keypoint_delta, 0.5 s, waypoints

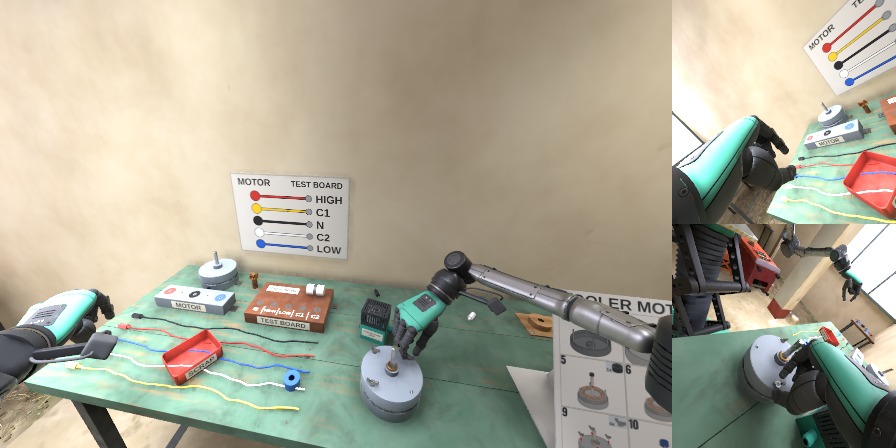R 172 465 395, -13 99 -8, -90 -16 -41, 8, tips 15 30 125, 15 63 125, 6 44 74, -10 40 66, -21 39 60. L -419 337 342, -19 82 53, 28 57 -77, 9, tips 15 -29 125, 15 -63 125, 6 -44 74, -10 -40 66, -21 -39 60. Base. Camera 1368, 0 37 93, 100 -1 0

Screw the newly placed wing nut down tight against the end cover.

R501502500492499497503501503t500506500i501496501m500500500l501500500 L500500500498498503501503496t500500500i500500500m500500499r500500500l500500500 B500501500
